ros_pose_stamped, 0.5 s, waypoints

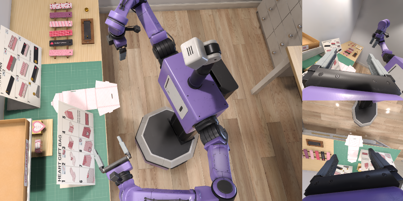R 291 -303 506, 0 0 -100, 0 100 0, 94. L 515 111 562, 3 -100 -7, -99 -4 14, 94. Base. Camera 544 336 1638, -23 -28 -93, -89 44 9
right_pose: {position: {x: 0.2911, y: -0.3033, z: 0.5056}, orientation: {x: 0.000, y: 1.000, z: 0.000, w: 0.002}}
right_gripper: {position: 0.0940}
left_pose: {position: {x: 0.5153, y: 0.1113, z: 0.5620}, orientation: {x: 0.560, y: -0.470, z: 0.455, w: 0.508}}
left_gripper: {position: 0.0940}
base: {forward: 0.0000, left: 0.0000, turn_left: 0.000}

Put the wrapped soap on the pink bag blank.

right_pose: {position: {x: 0.2957, y: -0.3036, z: 0.5045}, orientation: {x: 0.000, y: 1.000, z: 0.000, w: 0.000}}
left_pose: {position: {x: 0.5202, y: 0.1114, z: 0.5602}, orientation: {x: 0.561, y: -0.469, z: 0.454, w: 0.509}}
base: {forward: 0.1081, left: 0.0003, turn_left: 0.005}
